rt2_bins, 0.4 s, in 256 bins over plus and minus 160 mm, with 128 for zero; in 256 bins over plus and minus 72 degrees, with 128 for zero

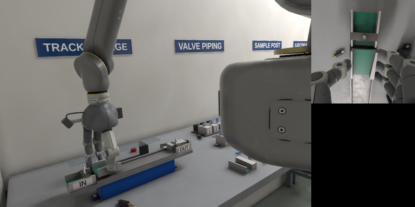R 549 -69 99, 0 0 -100, 90 -44 0, 50, tips 0 -37 175, 30 37 178, 0 37 178, -30 36 178. Base. Camera 111 346 361, 51 -84 -17, -86 -51 -7

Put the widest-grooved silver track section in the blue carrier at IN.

0 130 133 122 127 128 128 196 128 128 128 128 128 128 128 128 128 128 128 128 128 128 128
